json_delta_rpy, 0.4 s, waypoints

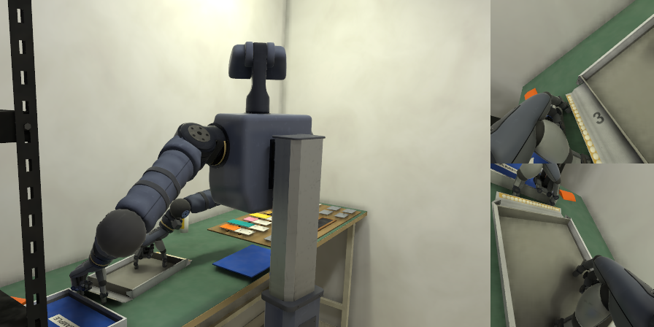R 393 163 17, 0 0 -100, 49 87 0, 55, tips 15 -2 124, 15 93 125, 6 44 74, -10 41 66, -21 40 60. L 308 405 15, -1 0 -100, -95 -30 1, 53, tips 15 0 125, 15 -93 125, 6 -44 74, -10 -40 66, -22 -39 59. Base. Camera -765 835 583, 71 -69 -15, -69 -72 3

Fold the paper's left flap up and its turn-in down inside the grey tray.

{"right": {"position": {"x": -0.4, "y": -3.4, "z": -6.7}, "rotation": {"roll": 0.1, "pitch": -0.2, "yaw": -0.1}, "grip": 0.59, "thumb": {"thumb_x": 0.0, "thumb_y": -1.8, "thumb_z": -0.4}, "index": {"index_x": 0.0, "index_y": 0.0, "index_z": 1.0}, "middle": {"middle_x": 0.0, "middle_y": 0.0, "middle_z": 0.3}, "ring": {"ring_x": 0.0, "ring_y": 0.0, "ring_z": 0.1}, "little": {"little_x": 0.2, "little_y": 0.0, "little_z": -0.5}}, "left": {"position": {"x": 2.8, "y": -12.7, "z": 6.8}, "rotation": {"roll": 3.4, "pitch": -10.2, "yaw": -1.2}, "grip": 0.56, "thumb": {"thumb_x": 0.1, "thumb_y": 0.1, "thumb_z": 0.0}, "index": {"index_x": 0.0, "index_y": -0.2, "index_z": 1.0}, "middle": {"middle_x": 0.0, "middle_y": 0.0, "middle_z": 0.1}, "ring": {"ring_x": 0.0, "ring_y": 0.0, "ring_z": 0.1}, "little": {"little_x": 0.2, "little_y": 0.0, "little_z": 0.1}}}
